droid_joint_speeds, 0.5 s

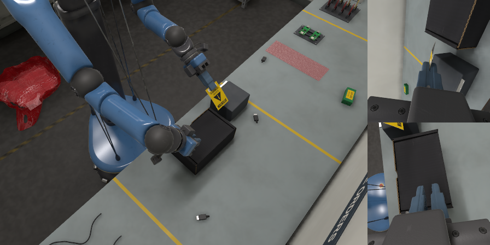R joints -7 36 67 38 -98 -81, 621 -6 965, -6 61 -79, 100 9 0, 13. L joints -11 -18 127 -18 -56 -70, 491 193 964, 82 10 -57, -57 -6 -82, 0. Torso joints 719. Base. Camera 949 -319 1774, -42 34 -84, 64 77 0

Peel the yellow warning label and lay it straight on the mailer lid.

[0.00, 0.00, 0.00, 0.00, 0.00, 0.00, 0.86, -0.48, 0.60, -0.58, -0.37, -0.20, 0.45, 1.00, 0.000, 0.000, 0.000, 0.000]
